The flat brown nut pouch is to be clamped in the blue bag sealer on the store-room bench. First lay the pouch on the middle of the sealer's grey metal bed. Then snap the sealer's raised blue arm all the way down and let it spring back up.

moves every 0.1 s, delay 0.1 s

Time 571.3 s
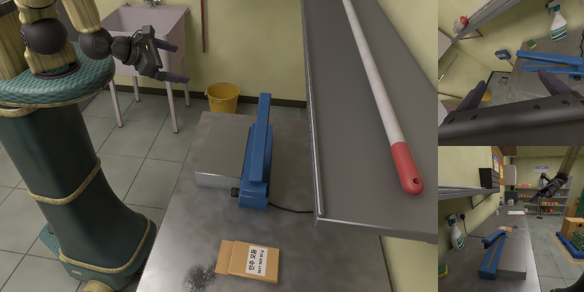C541 R475602453577545544531534411110e408502443

hold
R502502497
R504504493499500500500
R510510485498501501500
R516516476497501502500
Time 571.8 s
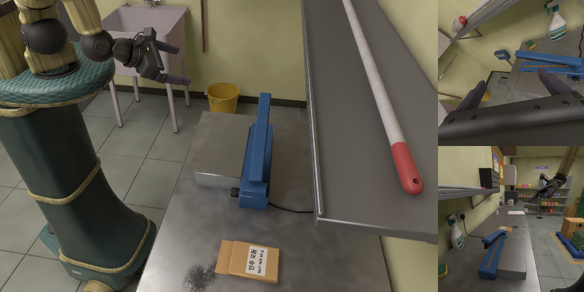C541 R477603451577546544531533411110e409502442

R521521468497502502500
R523525463496503502500
R522528462496504502500
R521529462496505502500
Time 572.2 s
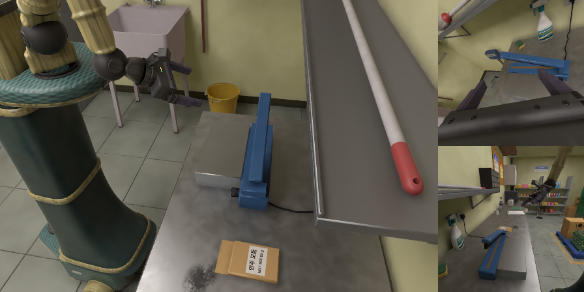C541 R486613437577550539527529408110e416510433

R519530461496506502500
R518531460496507501500
R517531460496507501500
R516531460496508501500
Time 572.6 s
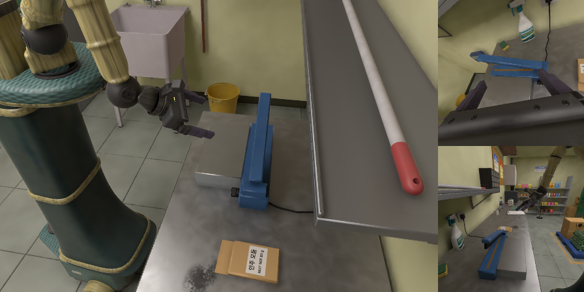C541 R494627419579554529518524405110e425521424

R515531460496508501500
R515531459496508501500
R515530459496508500500
R515531459495508500500
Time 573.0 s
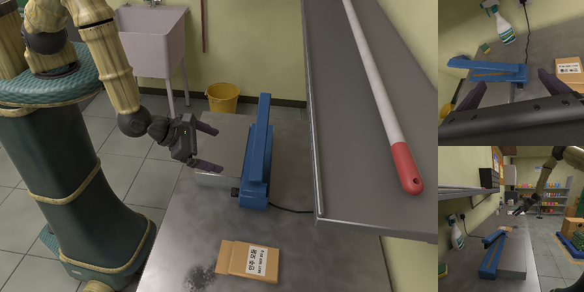C541 R501641401580557517507519402110e431534415

R515531460495508500500
R516531461495508500500
R516531461495508500500
R516532461496508499500
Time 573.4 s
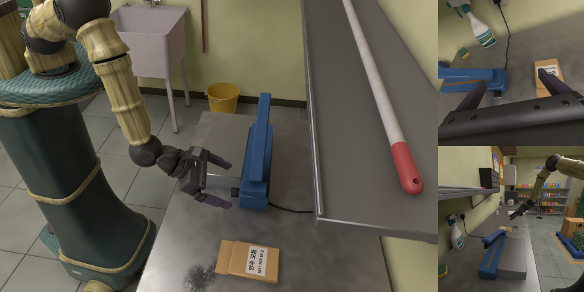C541 R508655384582558504496512401110e436549409

R516534462495508499500
R516535464495508500500
R515534469495507501500
R513533474495507500500
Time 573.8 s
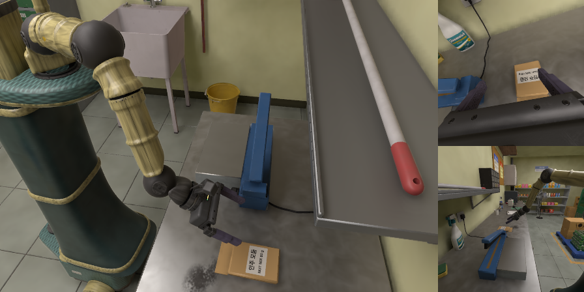C541 R515670367581558491485505401110e440567405

R509526481496506500500
R506517489
R504508495499502500500
R501503499499501500500
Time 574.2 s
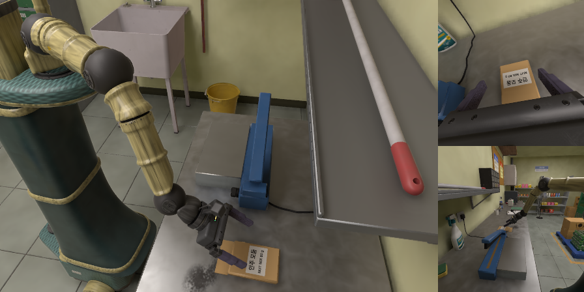C541 R518681360580557483479501402110e443581404

hold
hold
hold
R499499499
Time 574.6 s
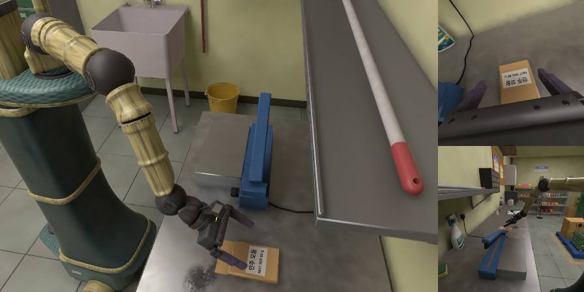C541 R518681360580557482479500402110e443582404

R500500499
R503504498
R507509497
R511517494
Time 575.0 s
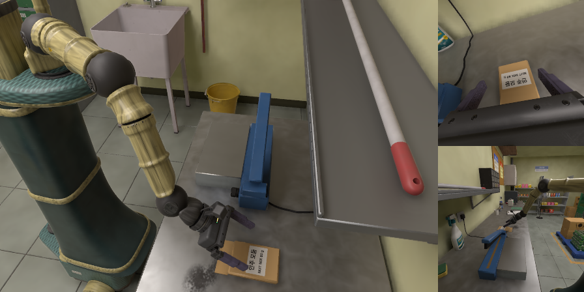C541 R519682359580557482479500402110e443584404

R514521493
R511521495
R506517497
R503513499
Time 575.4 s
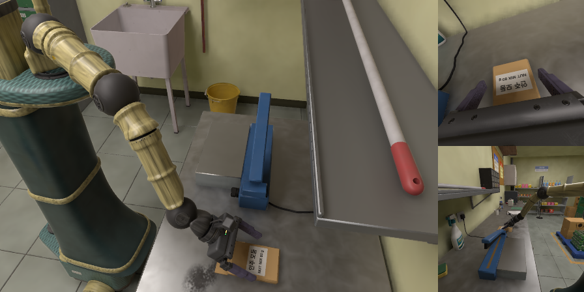C541 R525691357580557483479500402110e443596405

R502510499
hold
R500501500
hold
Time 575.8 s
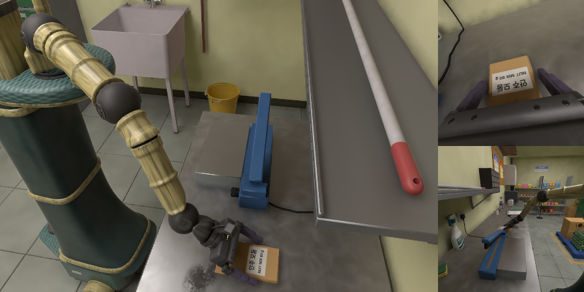C541 R525694357580557483479500402110e443602405

R499500500500500500497
hold
R500500500500500500497
hold
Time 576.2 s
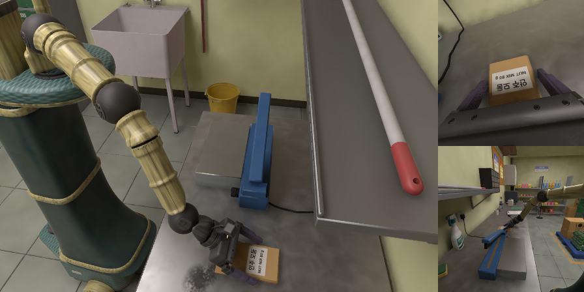C541 R525694357580557483479500402104e443602405

R500499500500500500497
hold
R499500500500500500497
hold
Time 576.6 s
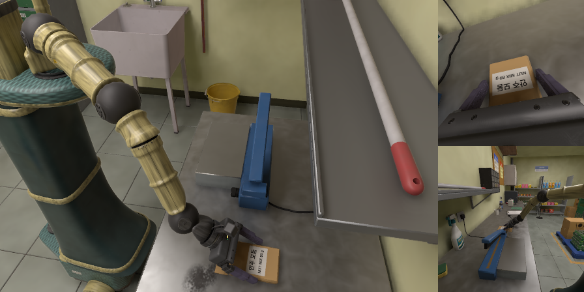C541 R525694357580557483479500402099e443602405

R500500500500501500497
hold
R500500501500500500500
hold
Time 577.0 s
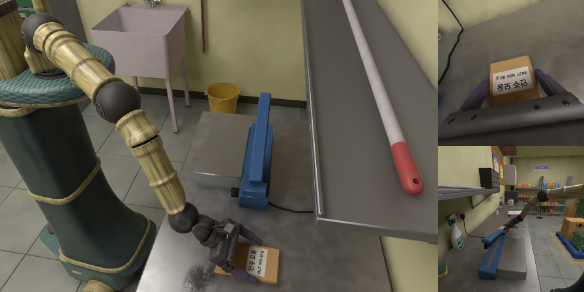C541 R525694357580557482478500402099e443602405

hold
R500499500e503499503
R500493500
R499485502500498500500
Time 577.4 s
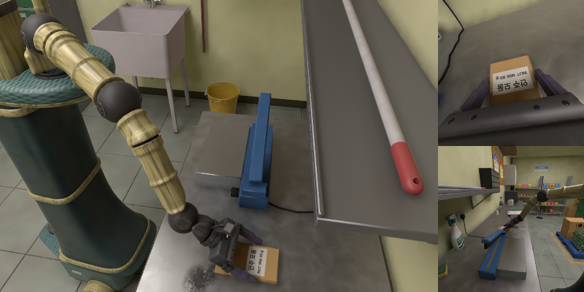C541 R525694357580557482478500402099e444602406

R495472506500494501500
R490463512500488503500
R487458520500482504500
R483459526500478505500
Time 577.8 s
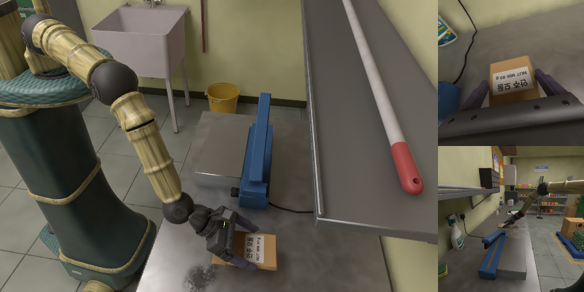C541 R522681361580559492491499400099e444589405

R480466530500475506500
R479474531499473507500e504473508
R479481532499472507500
R479485532498472507500
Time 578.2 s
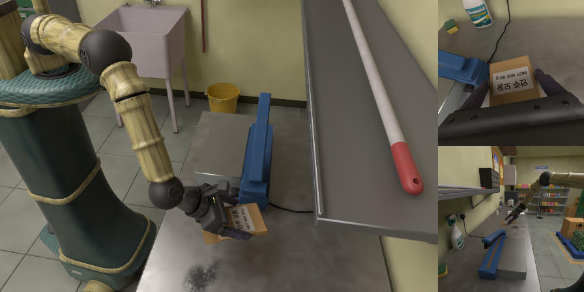C541 R514668373572567520528499404099e443572406

R478488532497473506500
R479489531496473506500
R481492531496472506500
R484494532495472505500
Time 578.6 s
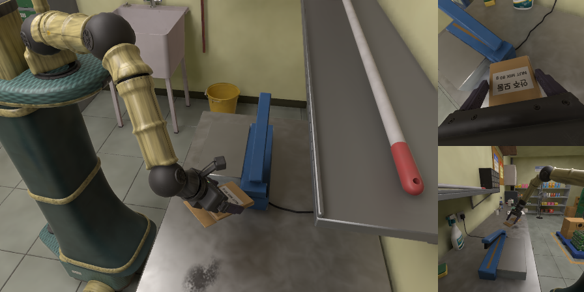C541 R505663387552574542564499423099e445565410

R486496532495473505500
R487497532494473504500
R489498531494473503500
R491499530494473503500
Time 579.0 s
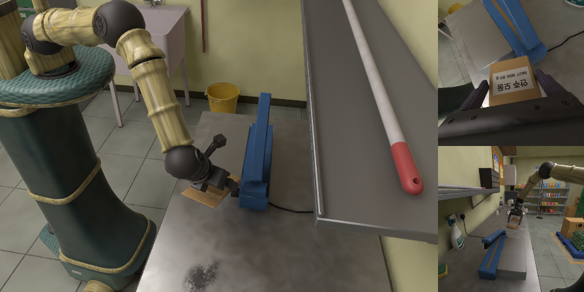C541 R499661401527581552589499455099e450561417

R492500530493473503500e518495529
R494501530493473502500e517495530
R496501531493473501500
R496500530494474500500
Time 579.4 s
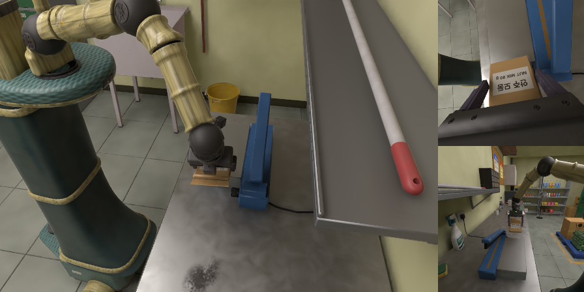C541 R496662414503587550600500494099e457559429

R498501529494474499500
R501503527494473498500
R502503527494473498500
R502502528494474498500
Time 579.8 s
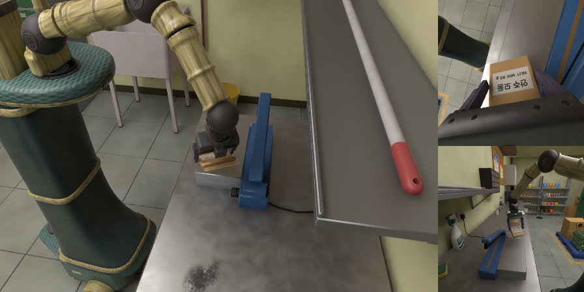C541 R496663426486591539594499535099e461556441

R502501529494474497500
R503501529495474496500
R504502529495474496500
R503502528495474495500
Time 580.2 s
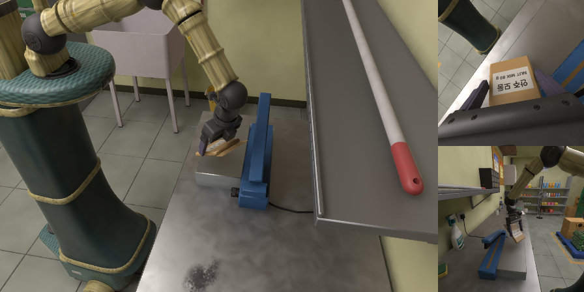C541 R497664439478595524573500569099e464552454

R503501529496473495500
R503501529497474495500
R503501527497475494500
R502500524498477494500e497490523
